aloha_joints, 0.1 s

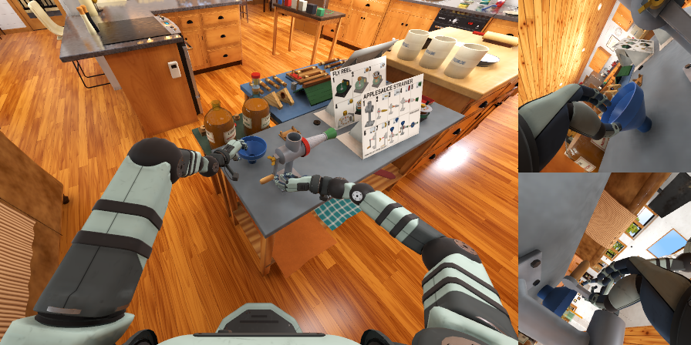R joints 49 46 116 85 21 -27 153, 584 -88 113, 82 50 -27, -51 86 3, 26, tips 12 20 104, 20 59 105, 5 59 105, -8 34 55. L joints 104 -7 -9 69 -32 35 -17, 705 71 117, 51 -27 -82, -72 40 -57, 31, tips 13 -17 104, 20 -61 105, 5 -61 105, -8 -34 56. Torso joints 749. Base. Head 0 50. Camera 132 -1 677, 64 0 -77, 0 -100 0
[1.819, -0.118, -0.150, 1.203, -0.554, 0.609, -0.303, 0.39, 0.013, -0.017, 0.104, 0.020, -0.061, 0.105, 0.005, -0.061, 0.105, -0.008, -0.034, 0.056, 0.860, 0.798, 2.023, 1.487, 0.374, -0.470, 2.674, 0.33, 0.012, 0.020, 0.104, 0.020, 0.059, 0.105, 0.005, 0.059, 0.105, -0.008, 0.034, 0.055, 0.749, 0.000, 0.000, 0.000, 0.000, 0.872]

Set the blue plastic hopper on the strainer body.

[1.760, -0.116, -0.144, 1.131, -0.534, 0.598, -0.294, 0.29, 0.013, -0.022, 0.104, 0.020, -0.059, 0.105, 0.005, -0.059, 0.105, -0.008, -0.034, 0.055, 0.860, 0.799, 2.023, 1.488, 0.374, -0.470, 2.674, 0.33, 0.012, 0.019, 0.104, 0.020, 0.059, 0.105, 0.005, 0.059, 0.105, -0.008, 0.034, 0.055, 0.749, 0.000, 0.000, 0.000, 0.001, 0.872]
